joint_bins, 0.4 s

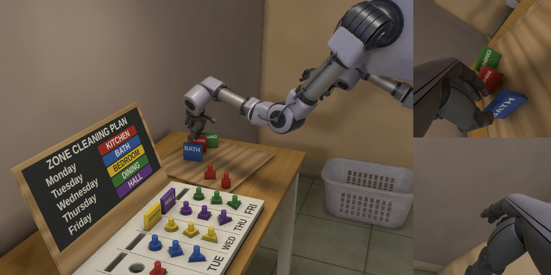R joints -13 18 128 155 49 -160, 482 -303 211, 52 -44 -73, 82 1 57, 96, tips 15 -12 123, 26 105 124, 5 106 125, -16 106 122, -40 102 103. L joints 29 6 72 33 -71 -76, 639 253 101, 31 15 -94, -42 91 0, 25, tips 15 -27 124, 22 -67 125, 5 -67 125, -11 -40 66, -27 -37 59. Torso joints 569. Base. Camera -477 1345 745, 64 -67 -38, -72 -69 0

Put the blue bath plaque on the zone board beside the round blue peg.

128 128 128 128 128 128 255 128 128 128 128 128 128 128 128 128 128 128 128 128 128 128 129 127 120 128 135 124 69 128 128 128 128 128 128 128 128 128 128 128 128 128 128 128 128 128 128 128
